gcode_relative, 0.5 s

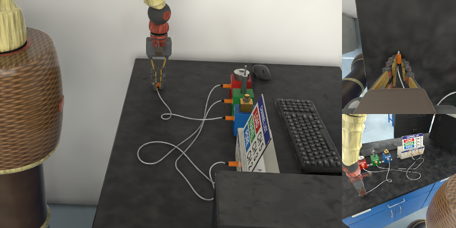R 474 442 22, 0 -1 -100, 100 8 0, 12. Base. Camera 544 -1491 964, -1 87 -48, 100 2 2

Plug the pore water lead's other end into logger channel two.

G91 G1 X14.3 Y-43.4 Z45.1 A5.2 B1.0 C-2.2 S0.4
